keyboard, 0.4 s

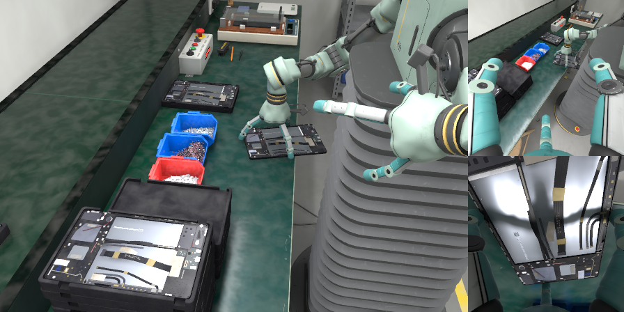R 133 762 1052, 0 100 0, -54 0 -84, 142, tips 0 -100 135, 88 50 134, -87 50 134. L 203 339 515, -39 47 79, 68 -43 59, 142, tips 0 82 147, 71 -41 147, -71 -41 147. Camera 762, 1 62 79, 100 -1 0

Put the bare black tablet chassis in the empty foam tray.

R> d11 r1 w15 e19 thumb 0 4 1 index -6 -3 4 middle 5 -3 4
